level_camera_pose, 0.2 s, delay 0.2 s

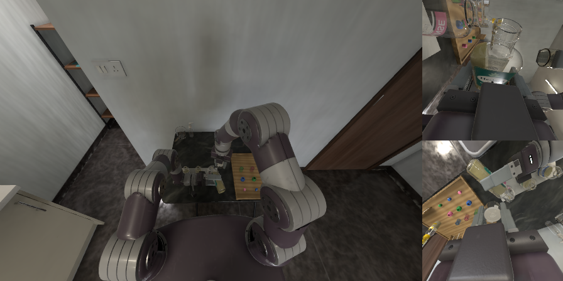R 51 646 396, 0 100 1, -95 -1 32, 34. L 42 756 358, 100 2 -3, 2 -99 -11, 79. Base. Head -6 49. Camera 892, 0 75 66, 100 0 0
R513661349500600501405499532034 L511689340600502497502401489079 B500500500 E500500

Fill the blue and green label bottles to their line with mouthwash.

R513662349500600501405499532000 L510689340600502497502401489069
